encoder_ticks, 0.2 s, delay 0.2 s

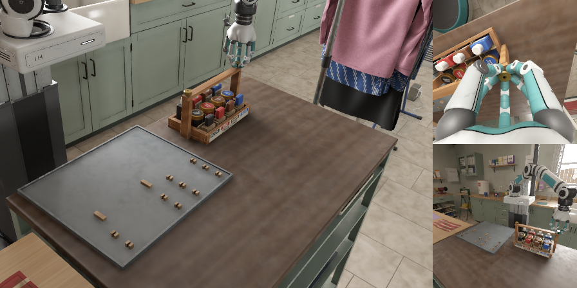R joints -50 55 62 0 63 36, 507 528 1060, 0 0 -100, 97 23 -1, 19, tips 0 -18 146, 17 -5 146, 11 14 147, -10 14 146, -18 -6 146. Torso joints 822. Base. Camera 1215 -725 1683, -43 70 -57, 82 57 9
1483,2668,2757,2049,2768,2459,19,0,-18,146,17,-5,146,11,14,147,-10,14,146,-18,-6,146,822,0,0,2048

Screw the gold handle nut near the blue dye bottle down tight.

1483,2665,2759,2048,2769,3013,5,0,-8,141,3,-1,138,-1,2,137,-3,3,138,-3,-2,138,822,0,0,2048
